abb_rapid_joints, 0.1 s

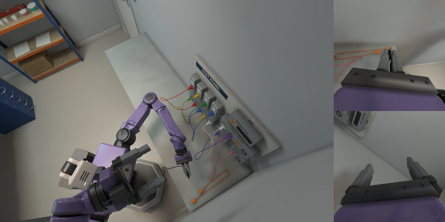R joints 157 1 104 31 89 82 -148, 406 62 784, 71 69 -16, -43 60 68, 94. L joints 101 77 86 127 103 41 -31, 483 127 188, 41 -76 -50, -88 -47 0, 10. Torso joints 689. Base. Camera 510 17 1235, -21 41 -89, 97 23 -12
T_ROB_R: MoveAbsJ [157.3,0.7,104.2,31.2,89.4,81.9,-147.9], vmax, fine, tool0;
T_ROB_R: g_MoveTo 94.0;
T_ROB_L: MoveAbsJ [101.1,77.2,85.5,127.2,102.7,41.5,-31.2], vmax, fine, tool0;
T_ROB_L: g_MoveTo 10.5;
Set_torso [688.5];
Set_base [0.0,0.0,0.0];

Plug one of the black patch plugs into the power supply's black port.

T_ROB_L: g_MoveTo 0.0;
